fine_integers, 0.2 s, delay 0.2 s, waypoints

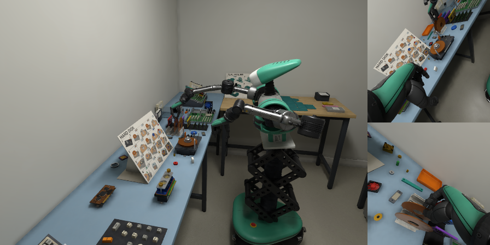R 705 -94 134, 0 0 -100, 100 -4 0, 0, tips 15 37 124, 24 53 126, 6 53 126, -10 40 66, -21 40 59. L 333 397 222, 0 0 -100, -86 50 1, 38, tips 15 -10 125, 15 -83 126, 6 -44 74, -10 -40 66, -21 -39 59. Base. Camera 271 1548 762, 21 -91 -37, -98 -21 -2
70513,-9424,13407,-22592,-21802,-75,32,1517,3737,12429,2406,5286,12572,635,5251,12570,-1029,4036,6600,-2113,3954,5920,33277,39718,22197,15647,-27208,-75,3837,1517,-997,12476,1489,-8310,12566,625,-4359,7378,-972,-4006,6602,-2107,-3907,5944,0,0,0

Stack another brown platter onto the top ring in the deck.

70444,-9461,13921,-22573,-21815,0,0,1564,4596,12175,2304,4808,12419,585,4856,12369,-1033,4035,6596,-2168,3960,5822,33270,39719,22198,15648,-27208,-74,3776,1469,-1015,12478,1516,-8399,12566,626,-4366,7334,-983,-4093,6480,-2185,-4009,5836,-1,-18,9
